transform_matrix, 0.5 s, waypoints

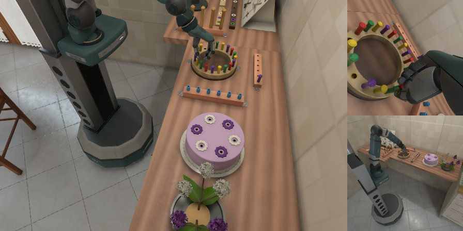R 576 108 961, 8 -17 -98, 91 42 0, 10, tips 15 34 124, 21 59 126, 4 59 125. Base. Camera 804 -607 1537, -27 53 -80, 89 45 0
matrix: -0.418 0.905 0.077 0.576 0.890 0.425 -0.168 0.108 -0.185 -0.002 -0.983 0.961; gripper: 0.010; thumb: 0.015 0.034 0.124; index: 0.021 0.059 0.126; middle: 0.004 0.059 0.125
base: 0.000 0.000 0.000

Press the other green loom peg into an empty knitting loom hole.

matrix: -0.190 0.982 0.003 0.576 0.982 0.190 -0.012 0.105 -0.013 0.001 -1.000 0.960; gripper: 0.000; thumb: 0.015 0.043 0.124; index: 0.021 0.051 0.126; middle: 0.004 0.051 0.125
